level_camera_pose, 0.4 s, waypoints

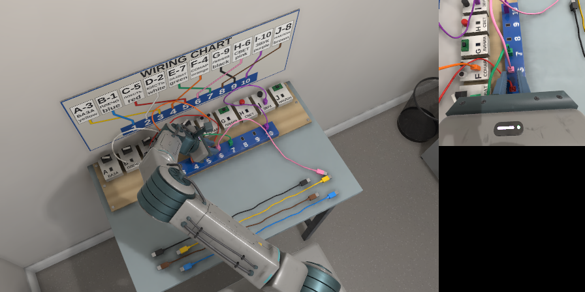R -11 1289 613, 53 81 26, 44 0 -90, 22. Base. Camera 1358, 1 90 43, 100 -1 0
R497822403553581526544500410022 B500500500

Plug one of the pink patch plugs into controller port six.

R492800398550585519559483421022
